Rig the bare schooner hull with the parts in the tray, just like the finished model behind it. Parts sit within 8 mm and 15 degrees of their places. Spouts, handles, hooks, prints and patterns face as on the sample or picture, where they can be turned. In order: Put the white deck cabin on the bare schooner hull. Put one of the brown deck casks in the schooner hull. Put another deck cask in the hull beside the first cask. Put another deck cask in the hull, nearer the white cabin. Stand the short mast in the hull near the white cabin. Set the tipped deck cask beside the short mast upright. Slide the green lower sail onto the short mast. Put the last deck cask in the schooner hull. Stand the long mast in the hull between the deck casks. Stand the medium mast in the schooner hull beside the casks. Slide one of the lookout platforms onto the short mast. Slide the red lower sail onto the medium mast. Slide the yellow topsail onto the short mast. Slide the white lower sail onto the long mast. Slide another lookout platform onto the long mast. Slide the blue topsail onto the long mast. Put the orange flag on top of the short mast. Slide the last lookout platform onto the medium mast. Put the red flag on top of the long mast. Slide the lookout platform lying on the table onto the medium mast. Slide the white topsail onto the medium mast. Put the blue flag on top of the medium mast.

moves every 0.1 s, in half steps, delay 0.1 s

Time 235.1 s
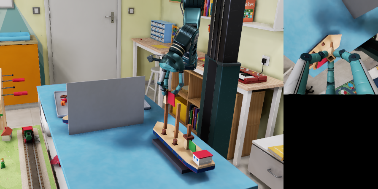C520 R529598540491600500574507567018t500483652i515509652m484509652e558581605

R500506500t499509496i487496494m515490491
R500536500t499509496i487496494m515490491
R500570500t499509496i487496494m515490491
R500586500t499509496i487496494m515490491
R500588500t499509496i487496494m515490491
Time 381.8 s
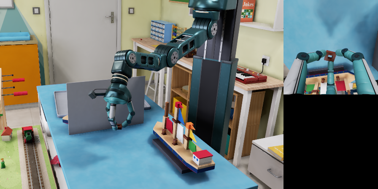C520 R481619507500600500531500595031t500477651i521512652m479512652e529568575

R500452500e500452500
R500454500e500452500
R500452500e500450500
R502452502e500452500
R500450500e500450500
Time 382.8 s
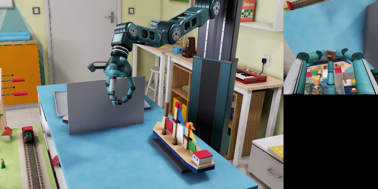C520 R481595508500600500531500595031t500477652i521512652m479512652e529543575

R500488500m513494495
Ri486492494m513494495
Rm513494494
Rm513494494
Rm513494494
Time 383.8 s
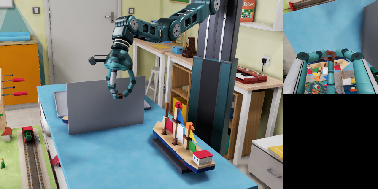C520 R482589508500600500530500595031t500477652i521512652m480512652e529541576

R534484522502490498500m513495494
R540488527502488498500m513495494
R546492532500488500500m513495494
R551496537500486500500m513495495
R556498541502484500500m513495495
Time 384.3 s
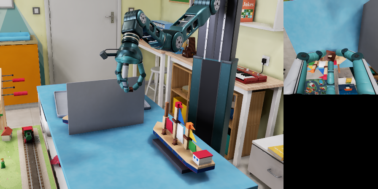C520 R492586515500600499521501598031t500477652i521512652m480512652e533554579

R561498544502482500500m513495495
R568498549502482498500m513495494
R572498552500480498500m513495494
R577498555500478498500m513495494
R582500558502476500500m513495495
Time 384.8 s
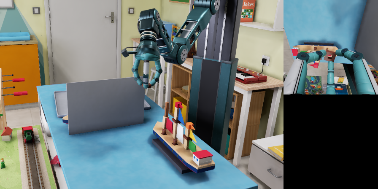C520 R509585527500600499505501600031t500477652i521512652m480512652e540568585

R582504558502478500500m513495495
R579512557500478498500m513495495
R561524544500482498500i486492493m513495494
R536534528502488498500m513495494
R514528512m513495494
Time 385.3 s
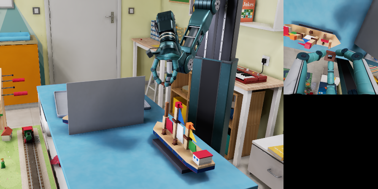C520 R528588540499600498487501599031t500477652i521512652m479512652e549581593

R503514504m513495495
R500502498502500500500m513495495
Rm513495495
R500500500m513495495
R500512498m513495494
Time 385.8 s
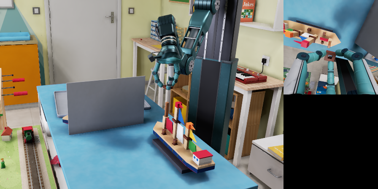C520 R529591541500600500485500599031t500477652i521512652m479512652e550583595

R501532494502500500500m514495494
R503548491504498501500m514495494
R504552491504498501500m513495495
R505538493502498502500m513495495
R502518498m513495495
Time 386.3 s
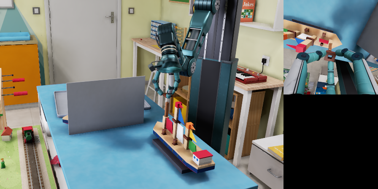C520 R529601540500600503485497599031t500477652i521512652m479512652e553585597

Rm514495494
Rm514495494
Rm514495494
R500508500m514495494
R500518500m514495494
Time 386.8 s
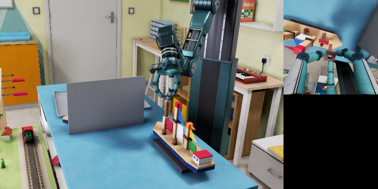C520 R529602539499600503484497599031t500477652i521512652m479512652e554586598

R500522500502500500500m514495494
R500518500m514495494
R500514500m514495494
R500512500m514495494
R500508500m514495494
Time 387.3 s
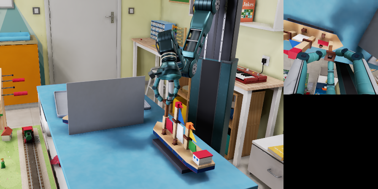C520 R529607539500600503484496599031t500477652i521512652m479512652e555588599

R500504500m514495494
Rm514495494
Rm514496494
Rm514496494
R498516502498500498500m514496494
R497540507495500497500m514496495
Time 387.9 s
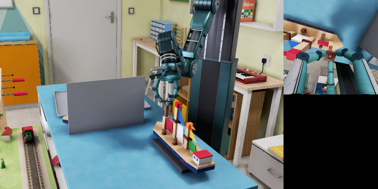C520 R529607539500600503484497599031t500477652i521512652m479512652e555588600

R497558509495500497500m514496495
R499562504m514496495
R500550502m514496494
R500532500m514496494
R500514500m514496494
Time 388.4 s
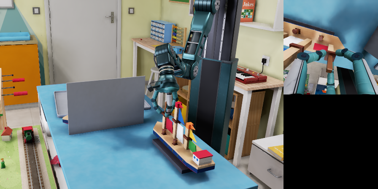C520 R529621541501600501484499599031t500477652i521512652m479512652e558592606

Rm514496494
Rm514496494
Rm514496494
Ri487493494m513496495
Rt500504499i494496498m506498498
Rt500499500i500500501m500500501
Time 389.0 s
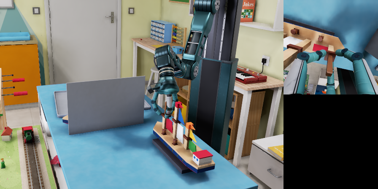C520 R529622541501600501484499599031t500477652i521512652m479512652e559592607

Ri501500500m499500500
Rt500498500i501501500m499501500
Rt500498500i501501499m498501499
Rt500497499i502501499m497502499
Rt500495500i505503500m495503500
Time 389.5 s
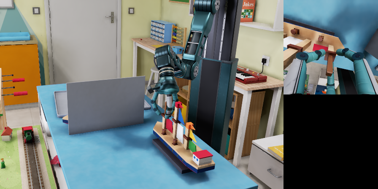C520 R529622541501600501484499599036t500474652i523513652m477513652e559592607

Rt500495500
Rt500496501
hold
R500494500
R500482500
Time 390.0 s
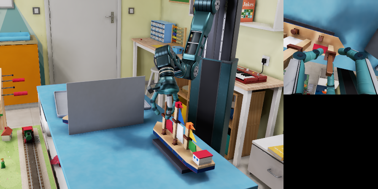C520 R529622541501600501484499599047t500468652i528516652m473516652e559592607

R500462500
R500442500
R500422498
R499408496498500500500
R498400490496500501500
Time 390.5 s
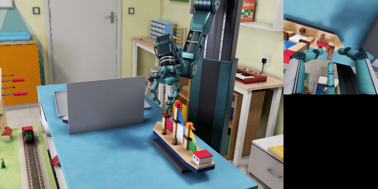C520 R529608540501600500484500599047t500468652i528516652m473516652e556590603

R496400487492502501500
R495404483490502502500
R495412483492502499500
R497436484494502499500
R498474490496502501500
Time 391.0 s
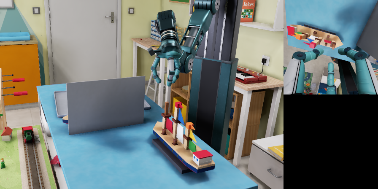C520 R528584536500600493485507599047t500468652i528516652m473516652e549580592

R499498494
R500504498498500500500
hold
hold
hold
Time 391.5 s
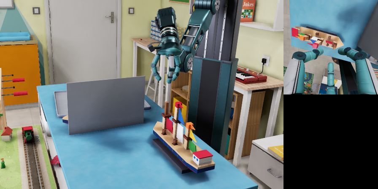C520 R528582535500600491486509599047t500468652i528516652m473516652e548579591

B500500497
B500500490
B500500480
B500500469
R496500503 B500500459
B500500451
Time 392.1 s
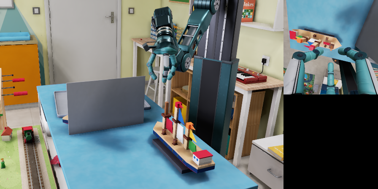C520 R522582539499600491491509599047t500468652i528516652m473516652e545579593

B500500443
B500500436
B500500429
B500500424
R498500502 B500500419
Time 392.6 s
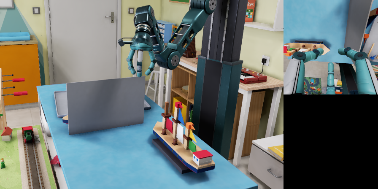C520 R499582556497600492512509599047t500468652i528516652m473516652e533579605

B500500416
B499500415
B499500415
B500500415
R502498500500502500500 B500500416
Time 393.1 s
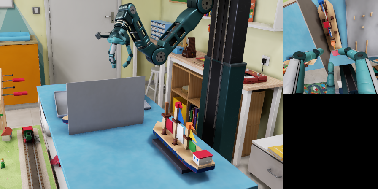C520 R473583588495600493540509591047t500468652i528516652m473516652e520579625

B500500420
B500500425
B500500431
B500500438
R500500498 B500500446
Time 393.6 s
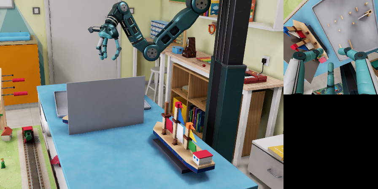C520 R459582624493600494565509576047t500468652i528516652m473516652e514579646

B500500453
B499500462
B499500473
R502500498500498500500 B500500483
R501500496
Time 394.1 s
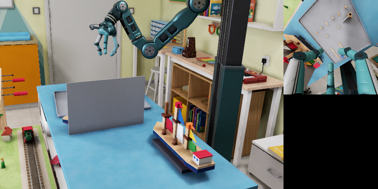C520 R456582645493600495576509565047t500468652i528516652m473516652e514579658

hold
hold
hold
hold
hold
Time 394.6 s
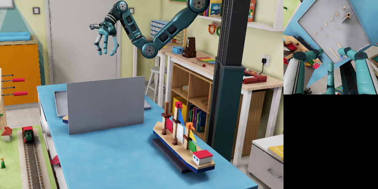C520 R456583646493600495576509564047t500468652i528516652m473516652e514579659

hold
hold
R490508512t500505500i496498500m504498500
R480518524
R465530543502498498500t500505500i496498500
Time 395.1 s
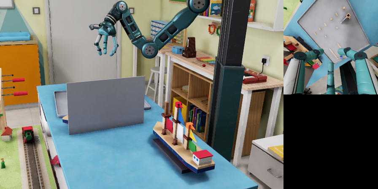C520 R455584648493600496576508564043t500471652i526515652m474515652e514579659

R455542555t500504500i496498500m504498500
R447550565503498495500t500501500i499499500m501500500
R445554565t500504498i495497498m505497498
R445552565504498497500t500501500i498499500m501499500
R448550562t500502499i497499499m502499499
